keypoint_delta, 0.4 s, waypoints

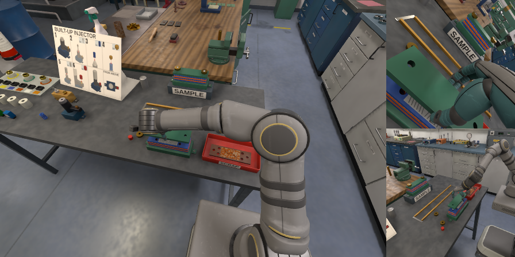R -103 533 397, 1 100 -1, 22 0 98, 51, tips 12 7 105, 17 70 105, 3 71 105. Base. Head 13 52. Camera 647, 0 79 61, 100 0 0

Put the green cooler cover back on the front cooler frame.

R500507499503500515496500486t501528495i500483497m500489498 B500500500 E501500
